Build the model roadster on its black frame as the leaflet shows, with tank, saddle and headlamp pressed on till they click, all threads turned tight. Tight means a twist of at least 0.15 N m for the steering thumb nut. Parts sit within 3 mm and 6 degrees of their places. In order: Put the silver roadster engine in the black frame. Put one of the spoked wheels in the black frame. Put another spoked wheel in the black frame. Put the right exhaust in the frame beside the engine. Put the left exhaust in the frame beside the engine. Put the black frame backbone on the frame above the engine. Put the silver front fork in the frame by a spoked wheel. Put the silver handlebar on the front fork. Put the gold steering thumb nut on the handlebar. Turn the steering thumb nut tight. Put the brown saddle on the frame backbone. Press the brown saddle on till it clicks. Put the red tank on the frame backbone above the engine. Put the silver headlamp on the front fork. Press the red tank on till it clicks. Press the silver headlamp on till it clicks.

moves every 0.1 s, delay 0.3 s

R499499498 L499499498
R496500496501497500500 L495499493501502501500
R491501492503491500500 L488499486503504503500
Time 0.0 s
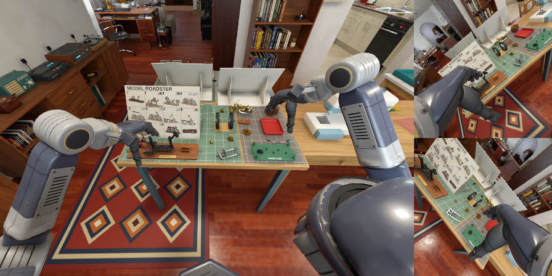C547 R560591357500600500466500594096t515488623i521606624m504606625r487607622l472604602e606591287 L450601333514599508476511404096t515512623i521394624m504394625r487393622l472396602e399607261 E480547

R485503486506484500500 L479499477504506505500
R480504481508479500500 L473498469505509507500
R477505479508476500500 L469498464506511508500
R476506479508475499500 L467499463506511509500
R475507479509475498500e494515491 L467499463506511509500
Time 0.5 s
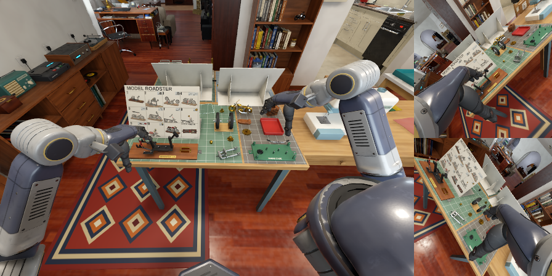C547 R554593352499600508446493584096t515488623i521606624m504606625r487607622l472604602e604597283 L442601325508599513466514407096t515512623i521394624m504394625r487393622l472396602e396610251 E480547

R475507479509475498500 L467499463505511510500
R476506479509475497500 L467498463504512510500e497505465
R477506479509475495500 L467498464504511510500e499503466
R477507480509476495500 L468499464504511510500e501504469
R478506481508477495500 L469499466503510510500e498500467
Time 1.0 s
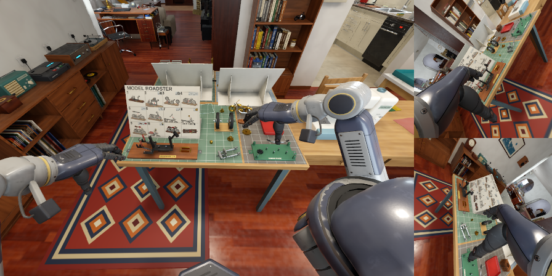C547 R541596342496597524413485547096t515488623i521606624m504606625r487607622l472604602e600605279 L423600305494597524444516419096t515512623i521394624m504394625r487393622l472396602e394616231 E480547

R482505484507482495500 L475499472502508509500e496495469
R487504488505487496500 L482500479501506506500e497494475
R493502493503492498500 L490500488500504503500e497496485
L496499495e497497494
hold
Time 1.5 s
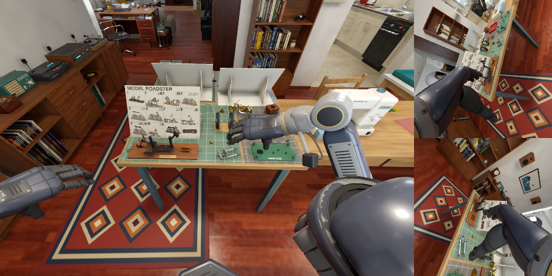C547 R531599334494593535401489512096t515488623i521606624m504606625r487607622l472604602e598608280 L409600291483593532430511429096t515512623i521394624m504394625r487393622l472396602e394616217 E480547

hold
hold
hold
hold
R501499498 L500499498
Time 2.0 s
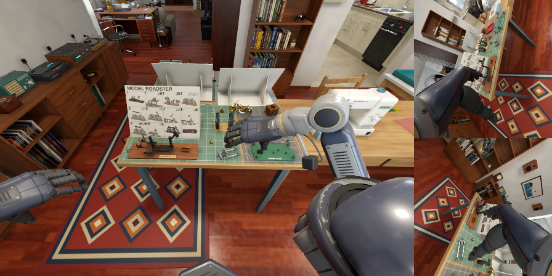C547 R529600333493593536401490507096t515488623i521606624m504606625r487607622l472604602e598608280 L407600289482593532428510431096t515512623i521394624m504394625r487393622l472396602e393615213 E480547

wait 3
B501502499
B504507497
L500500499 B508514494
R497499499 B512521490
B516528487
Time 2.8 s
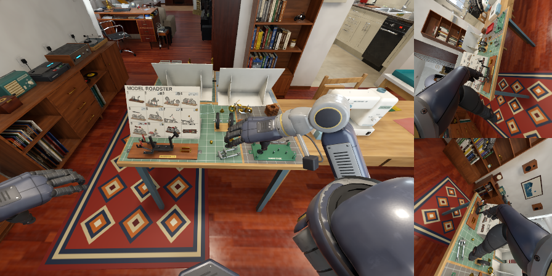C547 R529600333493593536401490507096t515488623i521606624m504606625r487607622l472604602e596608280 L407599289482593532428510431096t515512623i521394624m504394625r487393622l472396602e392615213 E480547

B520535485
B523540482
B525545480
B528549478
B531553476
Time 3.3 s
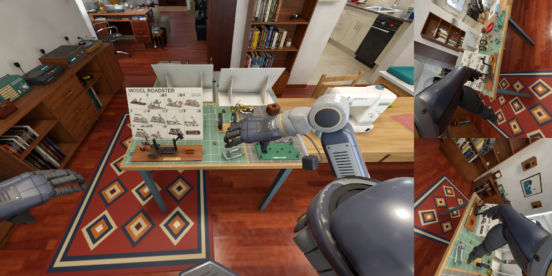C547 R529599333493593536401490507096t515488623i521606624m504606625r487607622l472604602e595608280 L407599289482593532428510431096t515512623i521394624m504394625r487393622l472396602e390615214 E480547

B532556474
B533558473
B536560474
B537560475
B537560474
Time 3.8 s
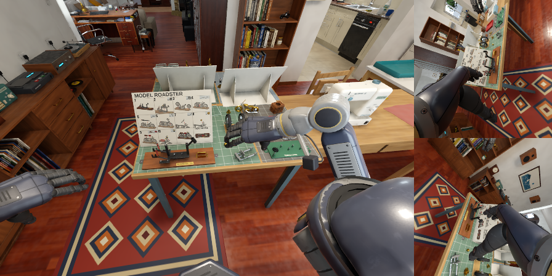C547 R529599333493593536401490507096t515488623i521606624m504606625r487607622l472604602e595608280 L407600289482593532428510431096t515512623i521394624m504394625r487393622l472396602e389615215 E480547

B536558473
L504501508500500501500 B533557473
B532553473
B529550475
B525547479
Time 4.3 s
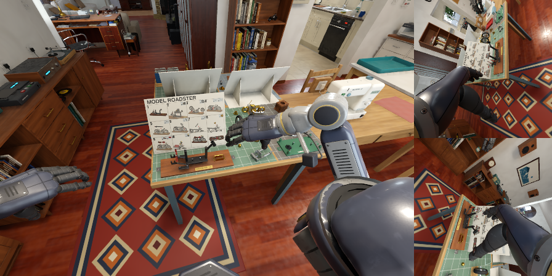C546 R531600337493593536401490507096t515488623i521606624m504606625r487607622l472604602e596609284 L408600292482593532428510431096t515512623i521394624m504394625r487393622l472396602e390615220 E480547

B523543482
B520536484
B516530486
B512523489
B508517493
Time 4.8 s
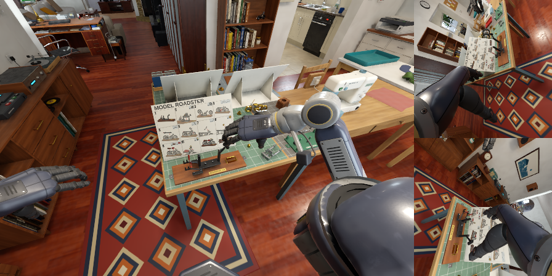C546 R528600338494593536401491507096t515488623i521606624m504606625r487607622l472604602e596608287 L406601293482593532428510431096t515512623i521394624m504394625r487393622l472396602e391616221 E480547

B505510496
B502504498
B500503495
B500508489
B500514482
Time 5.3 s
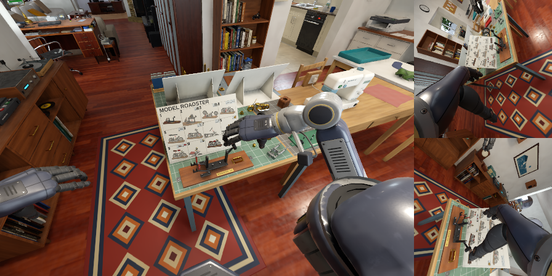C546 R528600338494593536401490507096t515488623i521606624m504606625r487607622l472604602e596609288 L406600293482593532428510431096t515512623i521394624m504394625r487393622l472396602e392616220 E480547

B500519476
B501524469
B501529463
B501533457
B502537451
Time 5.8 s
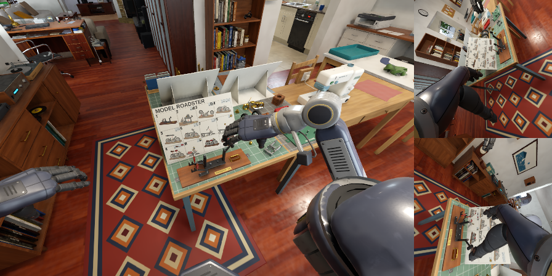C546 R527600338493593536401490507096t515488623i521606624m504606625r487607622l472604602e594608286 L405600293482593532428510431096t515512623i521394624m504394625r487393622l472396602e388616221 E480547

B503541445
B503545440
B503549436
B503552432
L497502501 B503554428
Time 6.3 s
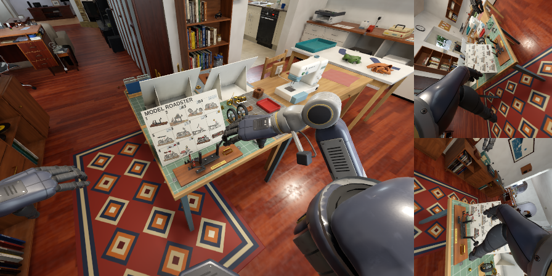C546 R528600338493593536401490507096t515488623i521606624m504606625r487607622l472604602e593609284 L405600293482593532428510431096t515512623i521394624m504394625r487393622l472396602e387616222 E480547

B504557424
B504559422
B504560420
B505561419
B508563415
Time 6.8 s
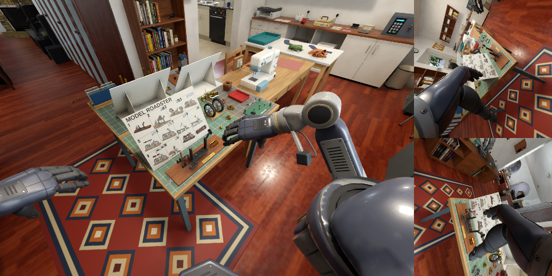C546 R528600338493593536401490507096t515488623i521606624m504606625r487607622l472604602e593609284 L405600294482593532428510431096t515512623i521394624m504394625r487393622l472396602e387616222 E480547

B506564416
B504563417
B504562418
B504561420
B504559422
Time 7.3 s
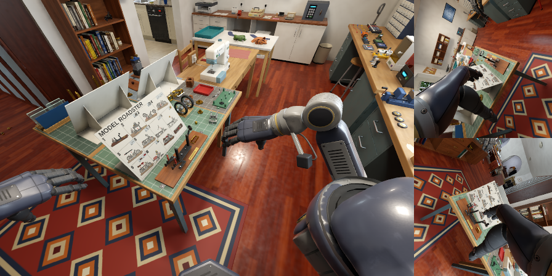C547 R526600334493593536401490507096t515488623i521606624m504606625r487607622l472604602e593608282 L404600290482593532428510431096t515512623i521394624m504394625r487393622l472396602e389617213 E480547

B505557424
B504555426
B504554429
B503550434
B502546439
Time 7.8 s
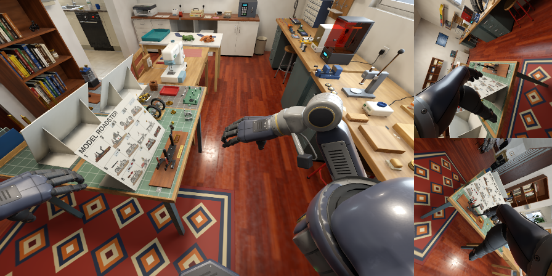C547 R528600334493593536401490507096t515488623i521606624m504606625r487607622l472604602e595609277 L406601290482593532428510431096t515512623i521394624m504394625r487393622l472396602e390617215 E480547

B502542443
B502539448
B501535454
B501530460
B501526466
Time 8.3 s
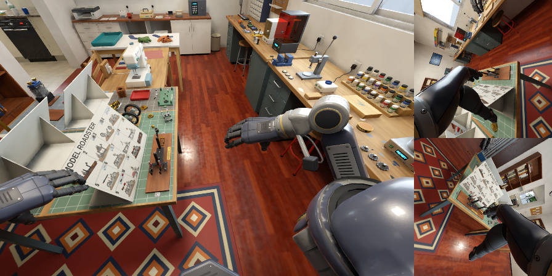C547 R529600333493593536401490507096t515488623i521606624m504606625r487607622l472604602e597610280 L407600289482593532428510431096t515512623i521394624m504394625r487393622l472396602e394617213 E480547

B501521472
B500516479
B500511486
B500506492
B500503498
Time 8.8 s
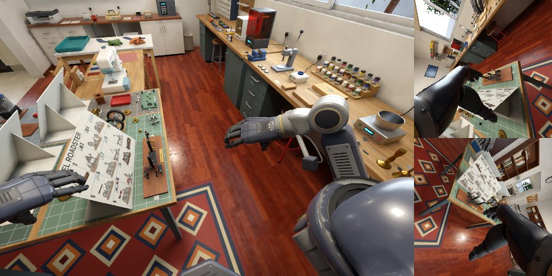C547 R530600333493593536401490507096t515488623i521606624m504606625r487607622l472604602e598610280 L407600289482593532428510431096t515512623i521394624m504394625r487393622l472396602e395617213 E480547

B500506500
B500513500
B500520500
B500527501
B499534500
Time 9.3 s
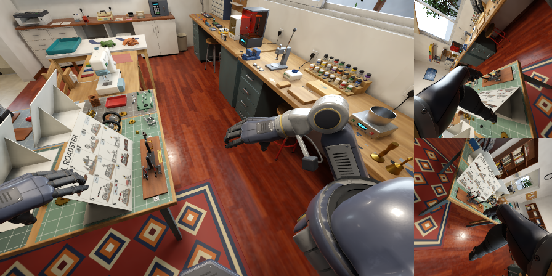C547 R529600333493593536401490507096t515488623i521606624m504606625r487607622l472604602e595610279 L407600289482593532428510431096t515512623i521394624m504394625r487393622l472396602e392617212 E480547

B499540500
B500545500
B500550500
B499555500
B499559500
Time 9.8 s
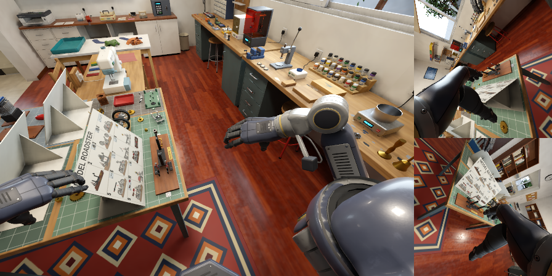C547 R529600333493593536401490507096t515488623i521606624m504606625r487607622l472604602e595610279 L407600289482593532428510431096t515512623i521394624m504394625r487393622l472396602e391617211 E480547

B500562500
B500564500
B499566500
B499568500
B500568500
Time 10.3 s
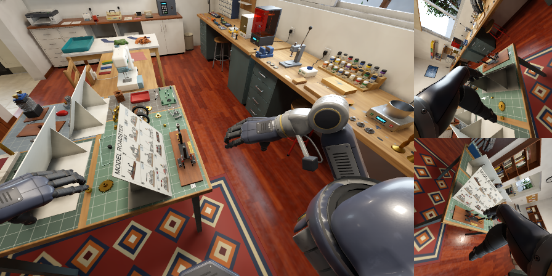C547 R529600333493593536401490507096t515488623i521606624m504606625r487607622l472604602e594610278 L407600289482593532428510431096t515512623i521394624m504394625r487393622l472396602e390617211 E480547

B500568500
B499566500
B499565500
B499562500
B500559500
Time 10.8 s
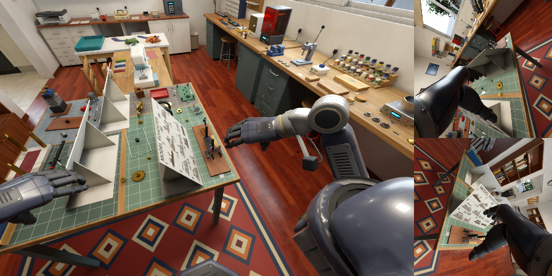C547 R529600333493593536401490507096t515488623i521606624m504606625r487607622l472604602e594610278 L407600289482593532428510431096t515512623i521394624m504394625r487393622l472396602e391617211 E480547

B500555500
B500550500
B499545500
B499540500
B500534500
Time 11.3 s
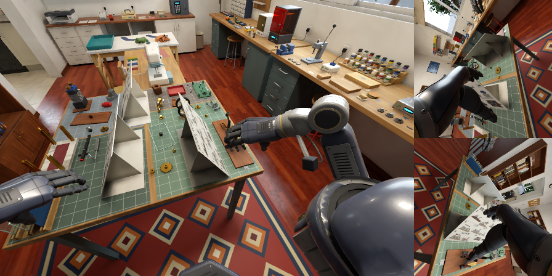C547 R530600333494593536401490507096t515488623i521606624m504606625r487607622l472604602e596610279 L407600289482593532428510431096t515512623i521394624m504394625r487393622l472396602e392617212 E480547

B500527500
B500521500
B500514500
B500507500
hold
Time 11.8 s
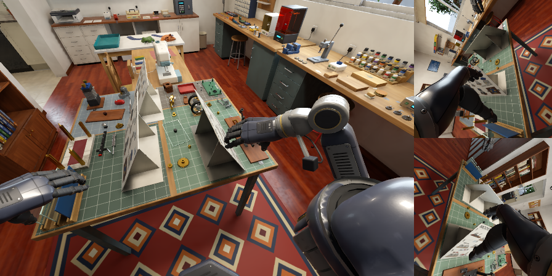C547 R530600333494593536401490507096t515488623i521606624m504606625r487607622l472604602e598610280 L408600289482593532428510431096t515512623i521394624m504394625r487393622l472396602e395617213 E480547

hold
hold
hold
hold
hold
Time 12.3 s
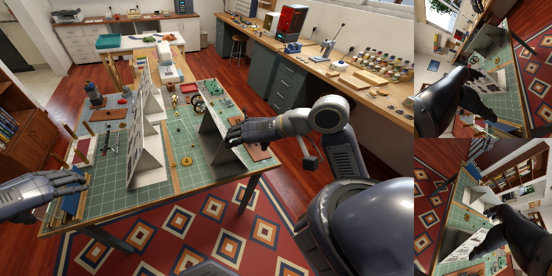C547 R529600333493593536401490507096t515488623i521606624m504606625r487607622l472604602e597610279 L407600289482593532428510431096t515512623i521394624m504394625r487393622l472396602e394617212 E480547

hold
hold
hold
B500502500
B501507500
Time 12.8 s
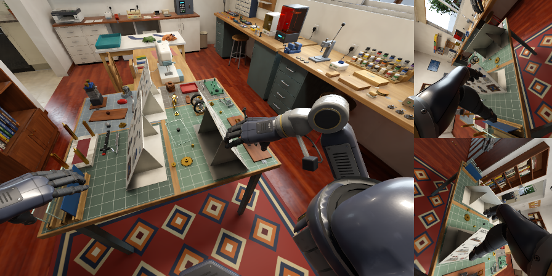C547 R529600333493593536401490507096t515488623i521606624m504606625r487607622l472604602e598610280 L407600289482593532428510431096t515512623i521394624m504394625r487393622l472396602e394617212 E480547

B501515499
B502522499
B503529498
B503536498
B503542498
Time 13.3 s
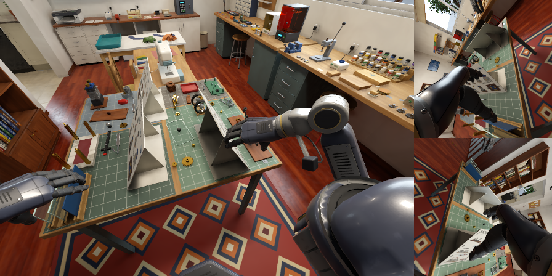C547 R529600333493593536401490507096t515488623i521606624m504606625r487607622l472604602e594610279 L407600289482593532428510431096t515512623i521394624m504394625r487393622l472396602e391617212 E480547

B504547498
B505552497
B505556497
B505560497
B505563497
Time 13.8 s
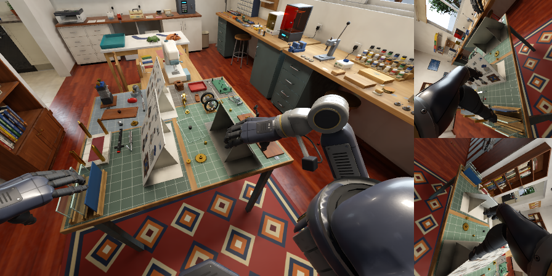C547 R529600333493593536401490507096t515488623i521606624m504606625r487607622l472604602e594610279 L407600289482593532428510431096t515512623i521394624m504394625r487393622l472396602e391617212 E480547

B506566497
B506567497
B506568496
B506567496
B506566497
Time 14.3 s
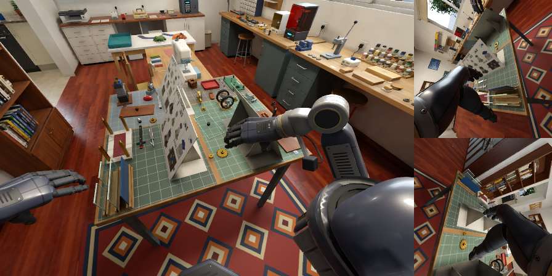C547 R529600333493593536401490507096t515488623i521606624m504606625r487607622l472604602e594610278 L407600289482593532428510431096t515512623i521394624m504394625r487393622l472396602e390617212 E480547

B505565497
B505563497
B505559497
B505555497
B505550497
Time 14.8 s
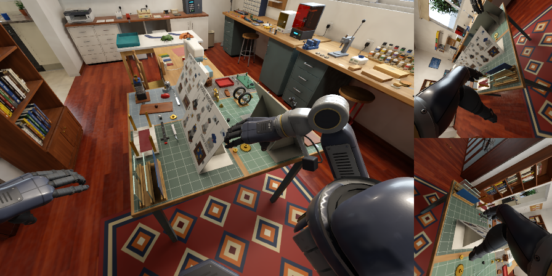C547 R529600333493593536401490507096t515488623i521606624m504606625r487607622l472604602e598610279 L407600289482593532428510431096t515512623i521394624m504394625r487393622l472396602e394617212 E480547

B504545498
B503539498
B503533498
B503527498
B502520499
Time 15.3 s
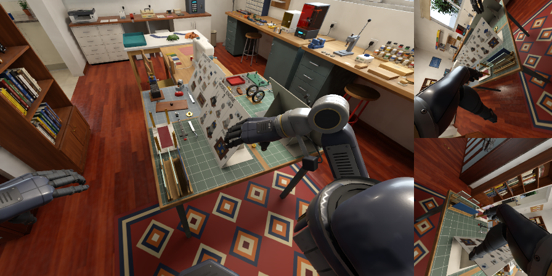C547 R530600333494593536401490507096t515488623i521606624m504606625r487607622l472604602e596610279 L407600289482593532428510431096t515512623i521394624m504394625r487393622l472396602e393617212 E480547

B501512500
B500505500
B500503497
B500506491
B500512484
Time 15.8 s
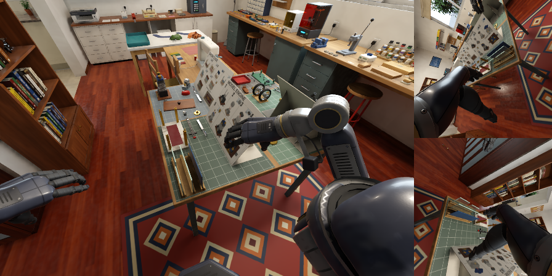C547 R530600333494593536401491507096t515488623i521606624m504606625r487607622l472604602e599610279 L408600289482593532428510431096t515512623i521394624m504394625r487393622l472396602e395617213 E480547

B500517477
B501522470
B501527464
B501532458
B501536452
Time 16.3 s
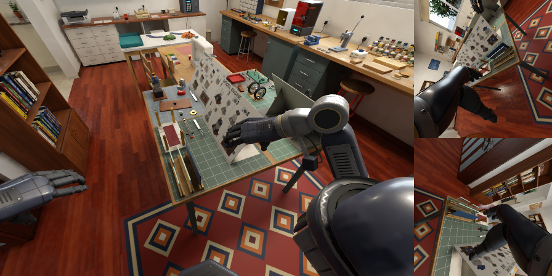C547 R529600333493593536401490507096t515488623i521606624m504606625r487607622l472604602e596610278 L407600289482593532428510431096t515512623i521394624m504394625r487393622l472396602e392617213 E480547

B502539446
B503543441
B503547437
B503550433
B503553429
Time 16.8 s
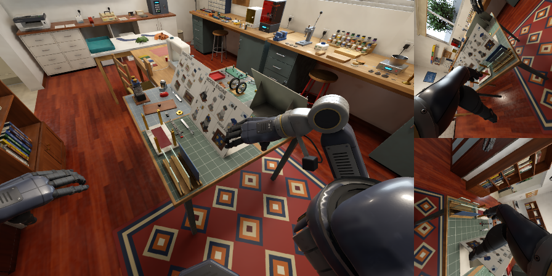C547 R529600333493593536401490507096t515488623i521606624m504606625r487607622l472604602e596610277 L407600289482593532428510431096t515512623i521394624m504394625r487393622l472396602e391617214 E480547

B504555425
B504557422
B504559420
B504560419
B505561418
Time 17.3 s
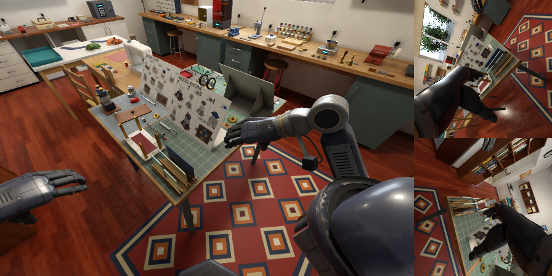C547 R529600333493593536401490507096t515488623i521606624m504606625r487607622l472604602e597610280 L407600289482593532428510431096t515512623i521394624m504394625r487393622l472396602e394617213 E480547

B505561417
B505561417
B505560418
B505560419
B504559421
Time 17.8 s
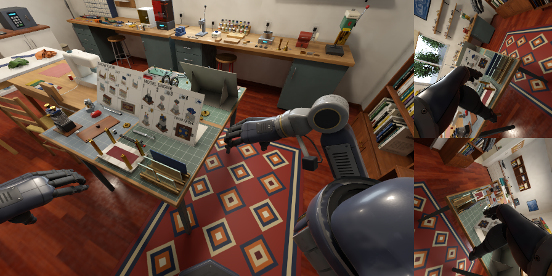C547 R529600333493593536401490507096t515488623i521606624m504606625r487607622l472604602e596610276 L407600289482593532428510431096t515512623i521394624m504394625r487393622l472396602e391617215 E480547

B503557423
B504554426
B504551430
B503548434
B502546438
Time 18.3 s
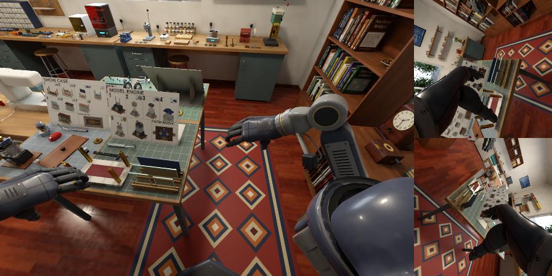C546 R531600337494593537401490507096t515488623i521606624m504606625r487607622l472604602e600610285 L409600292482593533428510431096t515512623i521394624m504394625r487393622l472396602e395616219 E480547

B502543443
B502538448
B502533455
B502529461
B501525466
